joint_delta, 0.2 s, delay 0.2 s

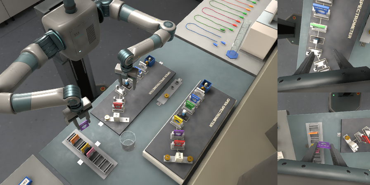R joints 123 68 -116 121 -78 88 -118, 480 -390 165, 0 -1 -100, 20 98 -1, 50. L joints 85 15 -85 117 88 -96 32, 460 -15 77, 0 0 -100, 94 35 0, 75. Torso joints 749. Base. Camera 1043 -646 1243, -35 45 -82, 78 62 0

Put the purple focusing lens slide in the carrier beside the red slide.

R490392513545533446767496 L500558508429490502573469 B500500500
